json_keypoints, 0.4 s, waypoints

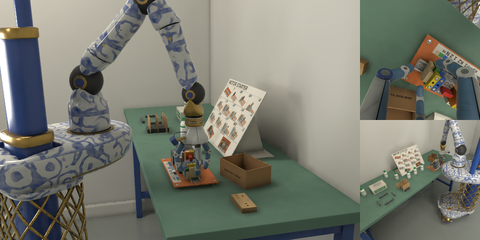R 236 -325 58, 0 -1 -100, 56 83 -1, 60, tips 0 -23 146, 39 22 147, -40 23 146. Base. Camera -665 -1111 516, 71 67 -24, 68 -73 -2
{"arm": {"points": [235.9, -323.5, 178.4, 213.2, -358.0, 58.8, 258.2, -291.8, 58.0], "thumb": [0.0, -23.1, 146.4], "index": [39.4, 22.3, 146.7], "middle": [-39.5, 23.0, 146.4]}, "base": [0.0, 0.0, 0.000]}

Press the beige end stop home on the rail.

{"arm": {"points": [255.7, -295.0, 198.6, 232.5, -328.2, 78.8, 277.9, -262.7, 78.4], "thumb": [0.0, -23.0, 146.4], "index": [39.6, 22.3, 146.7], "middle": [-39.9, 23.3, 146.6]}, "base": [-0.1, 0.2, 0.000]}
